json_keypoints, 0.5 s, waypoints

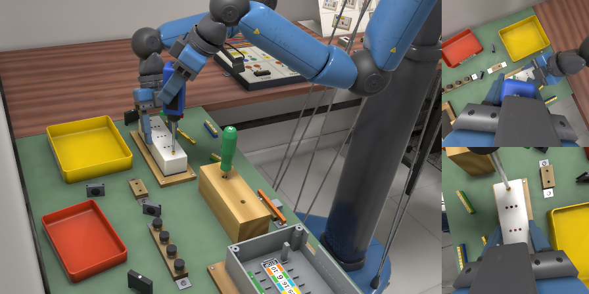R 538 -6 57, -6 42 -91, 99 15 0, 55. L 538 69 224, 45 -23 -86, -45 -89 0, 46. Base. Camera 738 907 684, -30 -76 -57, -95 31 8
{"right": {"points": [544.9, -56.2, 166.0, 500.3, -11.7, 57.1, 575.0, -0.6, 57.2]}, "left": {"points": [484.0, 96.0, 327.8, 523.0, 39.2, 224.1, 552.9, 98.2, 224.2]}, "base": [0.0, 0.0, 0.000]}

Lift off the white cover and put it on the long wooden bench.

{"right": {"points": [544.7, -56.3, 166.1, 504.4, -11.1, 57.4, 569.5, -1.6, 57.1]}, "left": {"points": [484.5, 96.0, 319.5, 525.6, 43.5, 215.8, 551.0, 93.7, 215.8]}, "base": [0.1, -0.1, 0.000]}
